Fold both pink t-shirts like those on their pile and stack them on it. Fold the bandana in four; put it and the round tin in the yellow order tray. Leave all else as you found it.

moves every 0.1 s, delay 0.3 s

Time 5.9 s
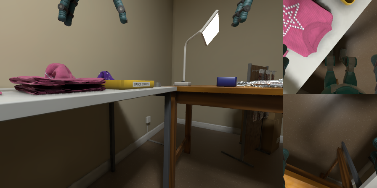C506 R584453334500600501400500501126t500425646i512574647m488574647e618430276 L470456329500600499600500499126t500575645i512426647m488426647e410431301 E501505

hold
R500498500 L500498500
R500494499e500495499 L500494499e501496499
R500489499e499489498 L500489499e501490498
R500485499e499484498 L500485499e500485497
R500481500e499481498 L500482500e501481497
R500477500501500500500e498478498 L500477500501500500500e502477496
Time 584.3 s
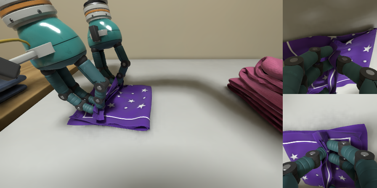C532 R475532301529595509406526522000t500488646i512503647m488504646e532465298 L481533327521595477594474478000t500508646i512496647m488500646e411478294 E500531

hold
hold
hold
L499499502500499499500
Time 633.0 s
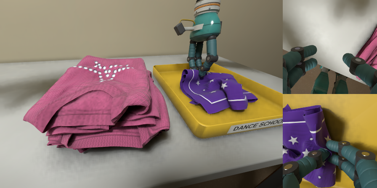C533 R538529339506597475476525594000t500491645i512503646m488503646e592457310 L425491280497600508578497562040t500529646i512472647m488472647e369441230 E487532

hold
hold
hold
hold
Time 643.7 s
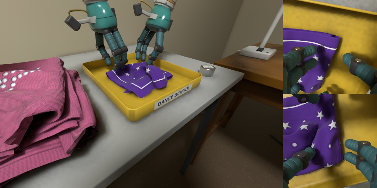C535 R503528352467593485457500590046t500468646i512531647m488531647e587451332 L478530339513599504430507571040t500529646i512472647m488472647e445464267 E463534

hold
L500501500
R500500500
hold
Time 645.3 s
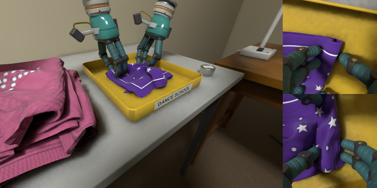C535 R503533351467593485457500590031t500476646i512525647m488523647e586454333 L478535339513599504430507571026t500522646i512478647m488479647e446467267 E463534

Rt500506500i500495500m500494500 L501499499t500495500i500505500m500505500
Rt500506500i500495500m500494500 L501500499t500495500i500505500m500505500
Rt500506500i500495500m500494500 L502500499t500495500i500505500m500505500
Rt500506500i500495500m500494500 L502500499t500495500i500506500m500505500
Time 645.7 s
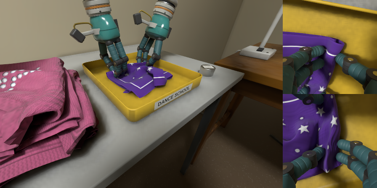C535 R503533351467593485457500590017t500484646i512519647m488516647e586454333 L479535338513599504430507571015t500516646i512484647m488485647e445468267 E463534

Rt500506500i500494500m500494500 L502499498t500495500i500506500m500505500
Rt500506500i500494500m500494500 Lt500494500i500506500m500505500
Rt500506499i500494499m500493499 L501500499t500494500i500507500m500506500
Rt500507499i500494499m500493499 L502501499t500494499i500507499m500506499
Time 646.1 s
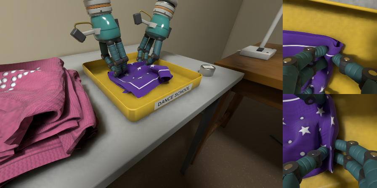C535 R503533351467593485457500590004t500491646i512513647m488510647e586454333 L480535338513599504430507571005t500511646i512489647m488490647e445467267 E463534

Rt500503499i500493499m500492499 L501501499t500498499i500508499m500507499
Rm500496498 Lt500491496i500508496m500507497
Ri500492499 Lt500479490i500516492m500515493
Ri500492499 Lt500469481i500524486m500522487
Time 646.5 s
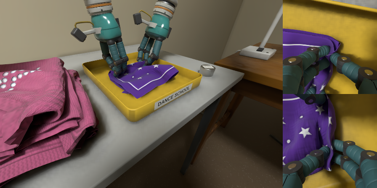C535 R503533352467593485457500590000t500493647i512510647m488507648e586453333 L480534337513599504430507571000t500509647i512492648m488493648e444467267 E463534

Rt500505498i500496498m500495498 Lt500467479i500526485m500525486
Rt500516492i500489494m500487495 Lt500468479
Rt500527485i500481489m500479490
R500500500t500533478i500474485m500473485
Ri500475486
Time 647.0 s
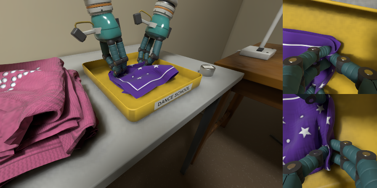C535 R503533351467593485457500590000t500491647i512507648m488506648e586453333 L480534337513599504430507571000t500507646i512494647m488495647e444467267 E463534

hold
hold
hold
R500497500 L500498500
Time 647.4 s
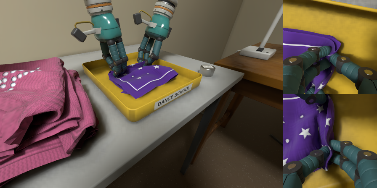C535 R503533351467593485457500590000t500493646i512506647m488505647e586453333 L480534337513599504430507571000t500507646i512494647m488495647e444467267 E463534

R500494500e501494499 L500495499
R500492500e501494499 L500491499
R500490499e501495499 L500489498
R501487499e503495498 L501486497
R501484499e502493498 L502483497
R501483497500499499500 L503482495501500500500
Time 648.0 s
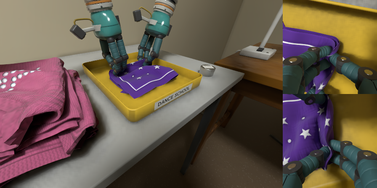C535 R503531351467593485457500590000t500493646i512506647m488505647e586452333 L480532337513599504430507571000t500507646i512494647m488495647e443466267 E463534

R502482496500497498500 L503481494502501499500
R502481495500496498500 L504481493503501499500
R503480494501497499500 L504481492503501500500
R504481493501497499500 L505482491503501500500
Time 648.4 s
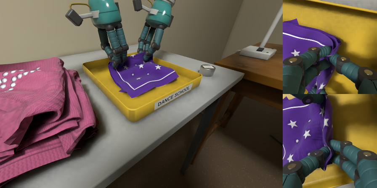C535 R503524351468593485457500590000t500493646i512506647m488505647e588449332 L481525335513599505430506571000t500507646i512494647m488495647e440462266 E463534

R504481493500496498500 L506482491503502500500
R504481492500496498500 L506481491503502500500
R505482492501497499500 L505481490503501499500
R505482491501498499500 L506482490502501499500
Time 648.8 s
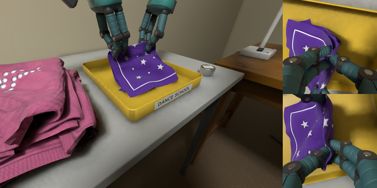C535 R504516348471594484452500588000t500493646i512506647m488505647e589446330 L483517332514599509431503572000t500507646i512494647m488495647e434457265 E463534

R505482491500497499500 L506483490501502499500
R506483491500497499500 L506483490501502499500m500524486
R506483491500498499500 L506483490501501498500
R506483490500498499500 L507483489501501498500
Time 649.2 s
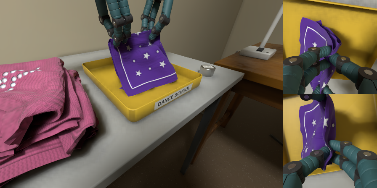C535 R507508344474595484448500586000t500493646i512506647m488505647e592443329 L486509328514598513432500574000t500507646i512494647m488495647e430453263 E463534

R507483490501498499500 L506484489501502498500
R507485489501498499500 L506485490501502498500
R506487490500498499500 L506487491
R505488492 L505488492501501499500
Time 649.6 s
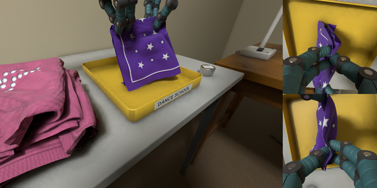C535 R509500340475596484445500584000t500493646i512506647m488505647e594440326 L488502323517597515434500575000t500507646i512494647m488495647e427449262 E463534

R505490493500499499500 L505490493501501499500
R504493494 L504493494
R502495496500499500500 L503495496500501499500
R501497498 L502497498
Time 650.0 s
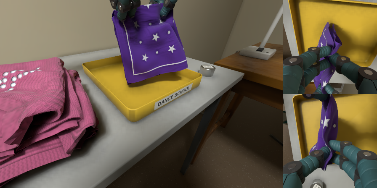C535 R512494336477596484443500582000t500493646i512506647m488505647e597438324 L491496319519597516436500576000t500507646i512494647m488495647e425446261 E463534

L500499499500500500500
hold
hold
hold
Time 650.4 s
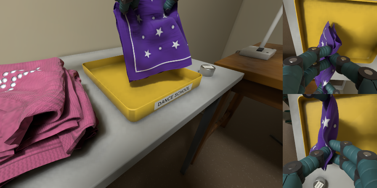C535 R513492334478596484442500582000t500493646i512506647m488505647e598437323 L492493318520597516436500577000t500507646i512494647m488495647e425445260 E463534

hold
hold
hold
hold
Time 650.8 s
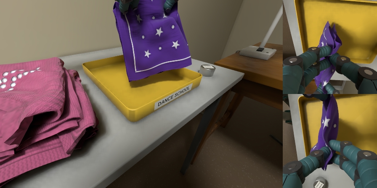C535 R513492334478596484442500582000t500493646i512506647m488505647e598437323 L492493317520597516436500577000t500507646i512494647m488495647e425445260 E463534

hold
R500502500 L500503501
R499505501 L499505501
R498509501 L498508501
R498511502500500501500 L497510502499500501500
R497512503 L497511503
R497513504500500501500 L497512504
